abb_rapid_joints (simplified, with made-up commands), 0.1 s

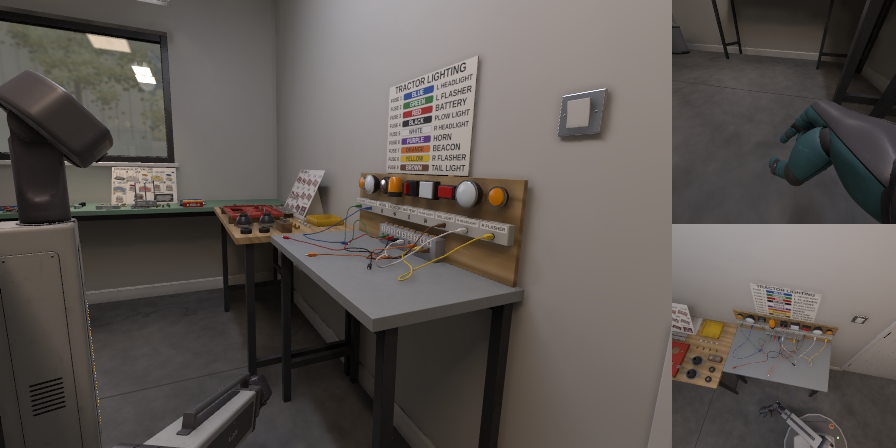R joints -50 69 42 58 -53 -41, 274 531 269, -54 23 -81, 31 95 6, 10, tips 15 27 122, 15 68 123, 7 36 87, -9 31 78, -18 33 70. Torso joints 100. Base. Camera 29 -493 1074, 56 81 -17, 82 -57 2
MoveAbsJ [-50.3,69.2,41.7,58.5,-52.5,-41.3], v10, fine, tool0;
g_MoveTo 10.5;
Set_thumb [15.0,26.8,122.2];
Set_index [14.9,68.2,122.8];
Set_middle [6.7,36.4,87.0];
Set_ring [-9.0,31.4,78.2];
Set_little [-18.4,32.6,69.9];
Set_torso [100.3];
Set_base [0.0,0.0,0.0];

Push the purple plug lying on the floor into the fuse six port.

MoveAbsJ [-49.8,69.0,42.2,58.6,-52.8,-41.9], v20, fine, tool0;
Set_thumb [15.1,26.9,122.2];
Set_index [14.8,68.4,122.8];
Set_middle [6.7,36.4,87.1];
Set_ring [-9.1,31.1,77.2];
Set_little [-17.7,32.4,70.9];
